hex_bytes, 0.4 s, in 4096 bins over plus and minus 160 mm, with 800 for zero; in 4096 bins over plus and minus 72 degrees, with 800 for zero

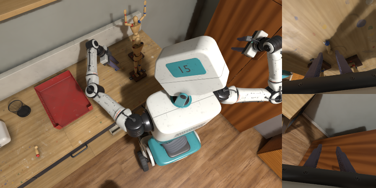R 594 725 729, -8 71 70, 43 -61 66, 50. L -156 983 754, 50 86 7, -15 0 99, 44. Base. Camera 1040, 2 88 47, 100 -2 0

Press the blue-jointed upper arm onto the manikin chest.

8008008008008008009C58307F48E080780080BA8D800800800
